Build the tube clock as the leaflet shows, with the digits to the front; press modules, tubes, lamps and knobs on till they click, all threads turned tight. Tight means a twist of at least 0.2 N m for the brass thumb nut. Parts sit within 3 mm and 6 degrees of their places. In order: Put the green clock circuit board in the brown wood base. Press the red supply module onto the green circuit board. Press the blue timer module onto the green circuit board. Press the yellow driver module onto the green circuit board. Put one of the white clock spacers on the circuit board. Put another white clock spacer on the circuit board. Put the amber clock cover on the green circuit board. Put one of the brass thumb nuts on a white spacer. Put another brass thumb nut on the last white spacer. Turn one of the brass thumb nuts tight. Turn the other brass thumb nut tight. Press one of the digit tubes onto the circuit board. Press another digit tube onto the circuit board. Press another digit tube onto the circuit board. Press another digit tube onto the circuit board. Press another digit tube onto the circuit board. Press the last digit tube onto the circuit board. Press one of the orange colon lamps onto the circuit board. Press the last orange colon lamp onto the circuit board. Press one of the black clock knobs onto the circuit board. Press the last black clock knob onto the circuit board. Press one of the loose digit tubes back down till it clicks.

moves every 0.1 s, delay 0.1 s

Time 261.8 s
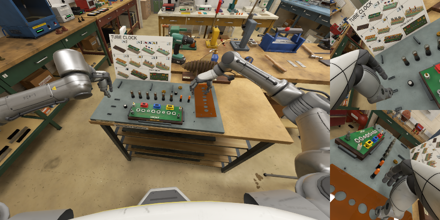C549 R553619388497600499401497512061t512512634i525589635m506590635r489591631e621572312 L430595363500600500506500400013t515470634i516428636m507453580r489457571e360563286 E496550

R500516499e496505502
R500511499 L500499499
R500506499
R500502499
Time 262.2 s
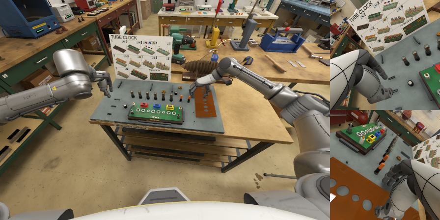C549 R553625388497600499401497512061t512512634i525589635m506590635r489591631e620574312 L430595363500600500507500400013t515470634i516428636m507453580r489457571e360563285 E496550

R501500498
R503499498
R504499499500501500500
R505499499500502500500
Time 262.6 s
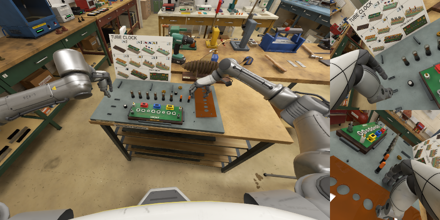C549 R553626388497600499401497512061t512512634i525589635m506590635r489591631e620575311 L430595363500600500507500400013t515470634i516428636m507453580r489457571e360563286 E496550

R506499499500503500500
R506499499500503500500
R507499499500503500500
R506499499500503500500
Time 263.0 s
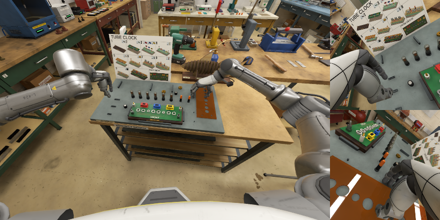C549 R555626388497600499401497516061t512513634i525589635m506590635r489591631e622575310 L430595363500600500506500400013t515470634i516428636m507453580r489457571e360563286 E496550

R506499500500503500500t500499500
R504499500500503500500
R503499499
R502499499
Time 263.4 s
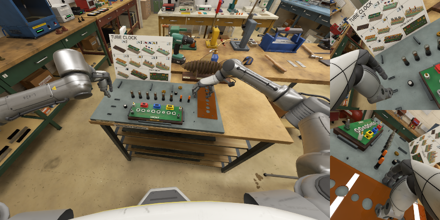C549 R558626389497600499402497520060t512513634i525589635m506590635r489591631e623574309 L430595363500600500506500400013t515470634i516428636m507453580r489457571e360563286 E496550

Rt500498500
hold
Rt500499500
hold
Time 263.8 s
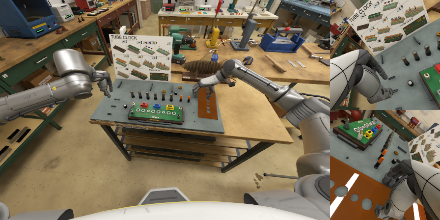C549 R558626389497600499402497520062t512512634i525589635m506590635r489591631e623574309 L430595363500600500507500400013t515470634i516428636m507453580r489457571e360563286 E496550

Rt500503500i500497500m500497500r500497500
R500499498500499500500t501505500i500495500m500495500r500495500
R501499498501498500500t501505500i500495500r500495500
R501499498501497500500t501504500i500495500m500495500r500495500
R501499498t501504500i500495500m501495500r500495500
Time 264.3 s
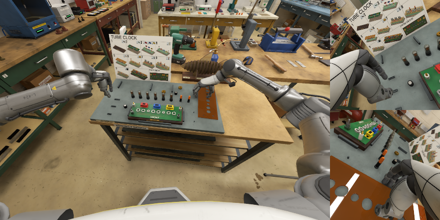C549 R558626389497600499402497519053t513516634i525585635m506585635r489586631e623574309 L430595363500600500506500400013t515470634i516428636m507453580r489457571e360563286 E496550

R500499498500499500500t501504500i500495500m501495500r500495500
Rt501504500i500499500m500495500r500495500
Rt500504500i500498500m500499500r500495500
Rt501510499i500495499m500499499r500499500
Rt501515498i500493499m500498499r500498499
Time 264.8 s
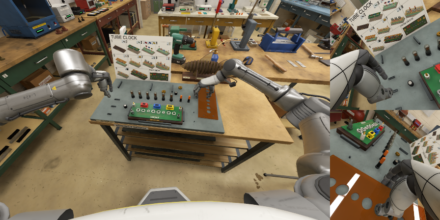C549 R559626388497600499402497517046t513518634i525580635m507581635r489581632e623574309 L430595363500600500506500400013t515470634i516428636m507453580r489457571e360563286 E496550

Rt501515498m500497499
Rt501515498i499492499m500495499
Rt501515498
R500497499t501515497
R500493499t501515497
R500488499t501515497r500498500
R499483498t501515497
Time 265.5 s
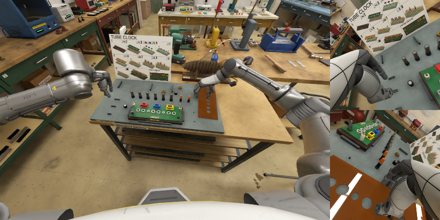C549 R559625388497600499402497517045t513519634i525580636m507581635r489581631e623574309 L430595363500600500507500400013t515470634i516428636m507453580r489457571e360563285 E496550

R495478497500503500500t501515497
R486471494500509500500t501515497
R478468490500515500500t501515498
R472472488500518500500t501515498
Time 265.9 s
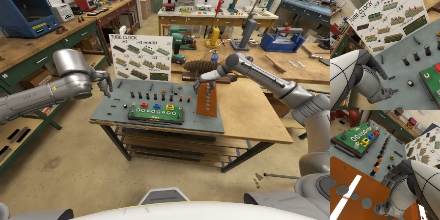C549 R555615387497600500403497525045t513519634i525580636m507581635r489581631e625571308 L430595363500600500506500400013t515470634i516428636m507453580r489457571e360563285 E496550

R470478487500519501500t501515498
R469483487500519501500t501515497
R470486487500519501500t501515497
R470488488500519501500t501515497
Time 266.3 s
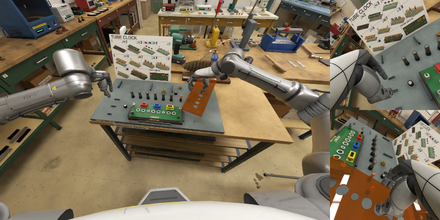C549 R543607382496600501414497550045t513519634i525580636m507581635r489581631e627568307 L430595363500600500507500400013t515470634i516428636m507453580r489457571e360563286 E496550

R470489488499519502500t501515497
R470490487499519502500t501515497
R470492487500519501500t501515498
R470493487500519501500t501515498
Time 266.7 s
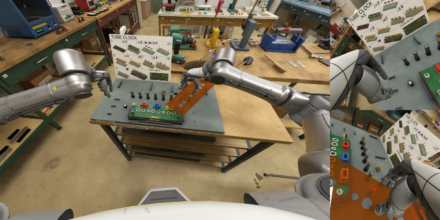C549 R531603378495600501430496572045t513519634i525580636m507581635r489581631e624571309 L430595363500600500507500400013t515470634i516428636m507453580r489457571e360563286 E496550

R470494488499519501500t501515498
R470495488499519501500t501515497
R470497487499519501500t501515497
R470497487500519501500t501515497
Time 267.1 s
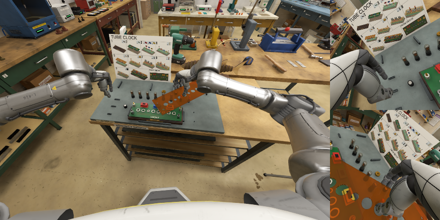C549 R518601373494600502453495588045t513519634i524580636m507581635r489581631e614577316 L430595363500600500507500400013t515470634i516428636m507453580r489457571e360563286 E496550

R470498487500519501500t501515497
R470500487499519501500t501515497
R470501488499519501500t501515498m499495499
R470503488499519501500t501515498
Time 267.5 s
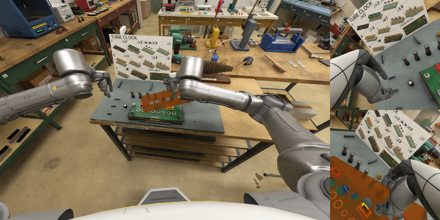C549 R506601368492600503479495598045t513519634i524580636m507581635r489581631e599583323 L430595363500600500507500400013t515470634i516428636m507453580r489457571e360563286 E496550

R471506488499518501500t501515498e456509512
R472511487499518501500t501515497e461504511
R477516489499515501500t500515497e470499509
R485519493499510500500t500515497e482500505
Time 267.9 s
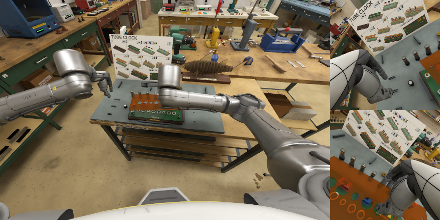C549 R494605363492600504505496600045t513519634i524580636m506580635r489581631e582587328 L430596363500600500507500400013t515470634i516428636m507453580r489457571e361563286 E496550

R494518496499505500500t500515497
R499510498t500515497
Rt500515497
Rt500515497m500496499
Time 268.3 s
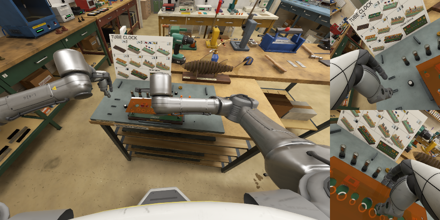C549 R491611362492600504512497599045t513519634i524580636m506580635r489581631e577588329 L430595363500600500507500400013t515470634i516428636m507453580r489457571e361563286 E496550

Rt500515498
Rt500515498
Rt500515498
R502499499t500515497
Rt500515497
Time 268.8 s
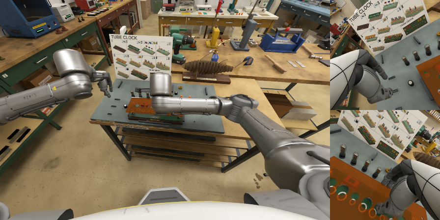C549 R491611362492600504512497599045t513519634i524580636m506581635r489581631e577588329 L430595363500600500507500400013t515470634i516428636m507453580r489457571e361563286 E496550

Rt500515497
Rt500515497
Rt500515497
Rt500515497
R502500500500500501500t500515497
R502503500500500503500t500515498i500491498
R503504500500500503500t499515498
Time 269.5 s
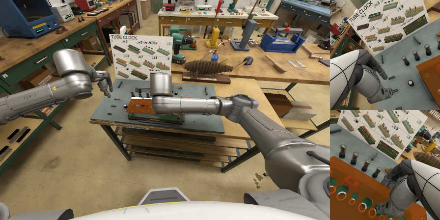C549 R491611362492600504512497599045t513519634i524580636m506581635r489581631e578588328 L430595363500600500507500400013t515470634i516428636m507453580r489457571e361563286 E496550

R503505499500500503500t499515497
R501504499t500516498i499493499
R501504499t500516498
R501504499t499516498i499492499
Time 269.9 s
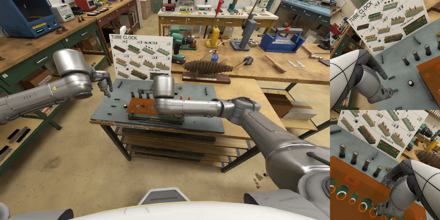C549 R491614363488599504512498599045t513519634i525580635m506580635r489581631e580590327 L430595363500600500506500400013t515470634i516428636m507453580r489457571e360563286 E496550

R501504499t499515497
R501504499t499515497
R501504499t499515497
R501504499t499515497
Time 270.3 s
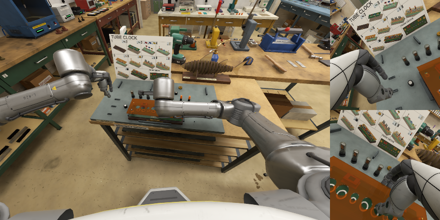C549 R491616363488599504512498599045t513519634i525580636m506580635r489581631e580591326 L430595363500600500507500400013t515470634i516428636m507453580r489457571e361563286 E496550

R501502499t499515497
Rt499515497
R501499499t499515497
Rt499515497
Rt499515497
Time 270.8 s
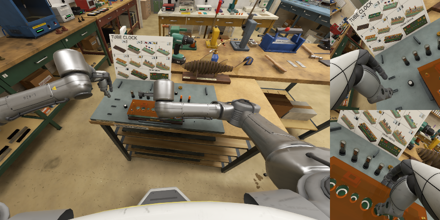C549 R491617363488599504512498599045t513519634i525580636m506580635r489581631e580592326 L430595363500600500506500400013t515470634i516428636m507453580r489457571e361563286 E496550

R501499499t499509499i500495499m500498500r500499500
Rt500501500i500499500m500499500r500499500
Rt500499500i500501500m500501500r500501500
hold
Rt500500499i500501500m500501500r500502500
Rt500499500i500501500m500502500r500502500
Rt500498500i500502500m500503500r500503500
Rm500502500r500502500
R501494499t500501500i500503500r500502500 L507499502
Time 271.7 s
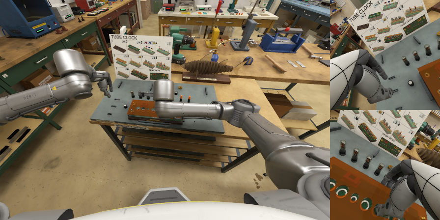C549 R491617363488599504512498599051t513516634i525583636m506584635r489584632e580592326 L430595363500600500507500400013t515470634i516428636m507453580r489457571e361563286 E496550

R502483499i500502500 L518498509500503500500
R510472500500498499500e506483507 L531499516500506500500
R524465501500496497500e522469509 L542502523500508500500
R538464502500495496500e538458507 L550505527501509500500
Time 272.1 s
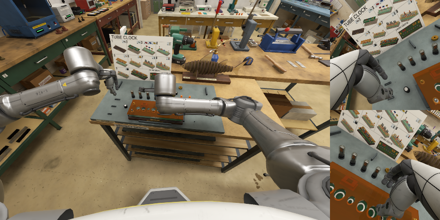C549 R494610363489599503510498599052t513517634i525585636m506584635r489585631e581589327 L439596368500600499501499400013t515470634i516428636m507453580r489457571e365565292 E496550

R547467502499493496500e546461499 L553508528501509500500
R551472502498492495500e549470491 L552509527501509500500
R552478502498492495500e547475485 L550510526501510500500
R547485502499493495500 L550511527501510500500
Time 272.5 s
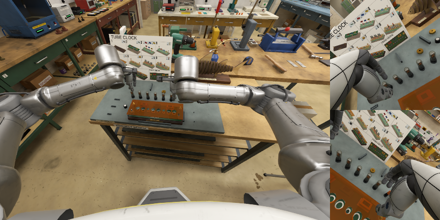C549 R513597364495600502500498600051t513517634i525585636m506584635r489585631e598574327 L459599379500600499488499401013t515470634i516428636m507453580r489457571e380569306 E496550

R536494502499495496500 L549512527501509500500e542505526
R523500501499497497500 L548514527501509499500e542503524
R510500500 L547516527501509499500
L546519526501509499500
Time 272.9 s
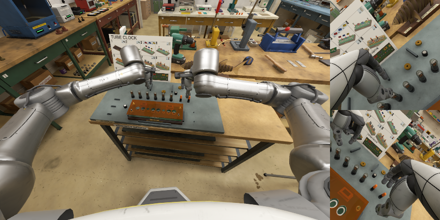C549 R526595365500600500493500600051t513517634i525585636m506584635r489585631e611568320 L479605391500600499475499403013t515470634i516428636m507453580r489457571e396570318 E496550

R499499499500500500500 L544523524501509499500
L536526519501507499500
L522525512501504500500
L510519505
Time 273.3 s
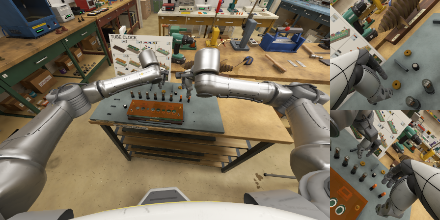C549 R526595365500600500493500600051t513517634i525585636m506584635r489585631e612568320 L496614400500600499464499407013t515470634i516428636m507453580r489457571e414573324 E496550

L502510501
L499502499501500499500
hold
L499499499
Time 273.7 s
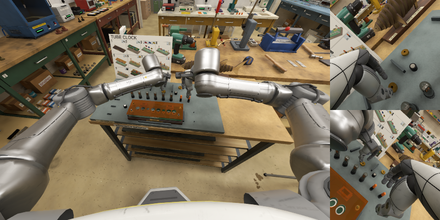C549 R526595365500600500493500600051t513517634i525585636m506584635r489585631e612568320 L497618401500600500463499407013t515470634i516428636m507453580r489457571e417576324 E496550

hold
L499499499
R498499498 L498499499
R497499498
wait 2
